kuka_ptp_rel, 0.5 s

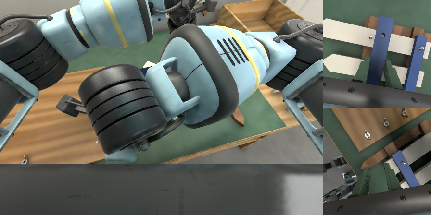R joints 115 2 -83 124 -108 94 31, 313 87 917, 21 23 -95, 98 -5 21, 30. L joints 115 3 -79 72 -97 79 -6, 569 -96 913, 10 -33 -94, -96 -29 0, 29. Torso joints 363. Base. Head 0 60. Camera 196 0 1247, 50 0 -87, 0 -100 0

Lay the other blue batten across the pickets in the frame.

R: PTP_REL {A1 0.04, A2 -0.11, A3 -0.09, A4 0.08, A5 -0.17, A6 0.14, A7 0.40}
L: PTP_REL {A1 -0.77, A2 -0.22, A3 -0.41, A4 -1.43, A5 -0.34, A6 -0.84, A7 -1.29}
L: GRIP(1.2)
